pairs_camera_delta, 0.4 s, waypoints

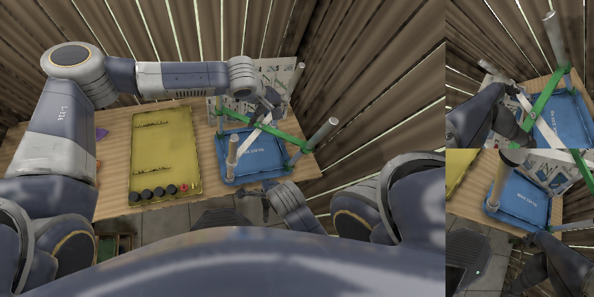R 153 199 614, 3 76 65, 16 -65 75, 96, tips 15 -12 123, 21 106 124, 4 106 125, -13 107 122, -28 104 102. L 138 -110 578, 0 44 90, -81 53 -26, 96, tips 15 10 124, 24 -104 125, 7 -100 126, -10 -40 66, -22 -39 59. Base. Head -6 64. Camera 1566, 0 -44 -90

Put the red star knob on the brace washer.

R: position x=+0 y=+0 z=+0 | L: position x=-28 y=+2 z=-11 grip=-23 thumb thumb_x=+0 thumb_y=-15 thumb_z=+1 index index_x=+0 index_y=+12 index_z=+1 middle middle_x=+0 middle_y=+7 middle_z=+0 ring ring_x=+0 ring_y=+0 ring_z=+0 little little_x=+0 little_y=+0 little_z=+0 | head pan=+0.1 tilt=-0.2
